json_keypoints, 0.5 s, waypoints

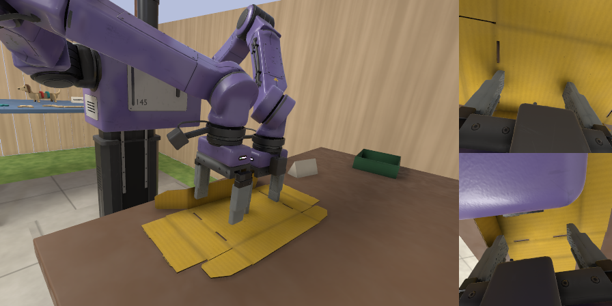R 499 -89 41, -3 0 -100, 100 -5 -3, 94. L 513 34 14, 1 0 -100, -10 -99 0, 94. Base. Camera 772 -368 254, -65 71 -27, 72 69 10
{"right": {"points": [502.0, -89.0, 160.9, 442.1, -85.8, 42.3, 555.9, -91.8, 39.5]}, "left": {"points": [512.0, 34.5, 133.7, 507.1, -22.0, 13.7, 518.8, 91.0, 13.8]}, "base": [0.0, 0.0, 0.000]}

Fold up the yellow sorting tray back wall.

{"right": {"points": [585.9, -95.9, 157.3, 525.8, -91.6, 38.9, 639.5, -99.3, 35.8]}, "left": {"points": [512.7, 34.8, 119.7, 507.5, -22.1, -0.3, 518.3, 91.4, -0.4]}, "base": [-0.2, 0.0, 0.000]}
